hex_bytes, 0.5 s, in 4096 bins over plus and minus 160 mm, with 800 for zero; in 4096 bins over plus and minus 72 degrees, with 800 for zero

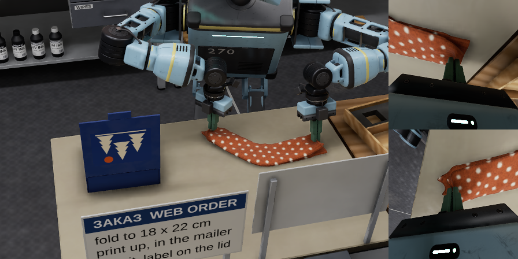R 90 1256 1528, 1 100 -1, 79 -1 -61, 2. L 413 1248 1472, 8 97 -24, 95 0 31, 2. Base. Camera 1293, 2 64 77, 100 -2 0

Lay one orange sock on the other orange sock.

8297A38B980D805800AE585985B8CB800800800ADA800800800
